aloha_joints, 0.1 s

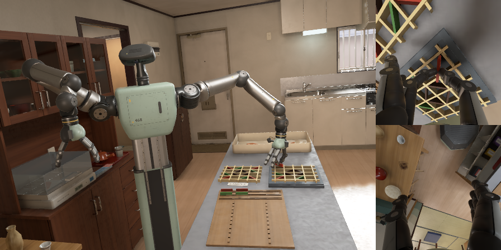R joints -23 134 31 120 -68 33 57, 444 -326 357, 0 0 -100, 0 100 0, 126, tips 0 -75 145, 23 74 147, 0 74 147, -23 74 147. L joints 51 110 -100 86 -45 22 -4, 147 710 66, 2 -11 -99, -27 96 -11, 0, tips 0 9 144, 23 -87 141, 0 -9 146, -23 -78 145. Torso joints 831. Base. Camera 1659 -128 687, -96 20 -20, 23 97 -11
[0.883, 1.924, -1.740, 1.493, -0.780, 0.391, -0.062, 0.00, 0.000, 0.009, 0.144, 0.023, -0.087, 0.141, 0.000, -0.009, 0.146, -0.023, -0.078, 0.145, -0.406, 2.334, 0.533, 2.088, -1.181, 0.583, 0.996, 1.00, 0.000, -0.075, 0.145, 0.023, 0.074, 0.147, 0.000, 0.074, 0.147, -0.023, 0.074, 0.147, 0.831, 0.000, 0.000, 0.000]

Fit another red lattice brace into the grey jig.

[0.847, 1.866, -1.692, 1.436, -0.864, 0.394, -0.069, 0.00, 0.000, -0.010, 0.134, 0.023, -0.089, 0.140, 0.000, 0.019, 0.129, -0.023, -0.078, 0.145, -0.407, 2.335, 0.533, 2.087, -1.180, 0.584, 0.996, 1.00, 0.000, -0.075, 0.145, 0.023, 0.074, 0.147, 0.000, 0.074, 0.147, -0.023, 0.074, 0.147, 0.831, 0.000, 0.000, 0.000]
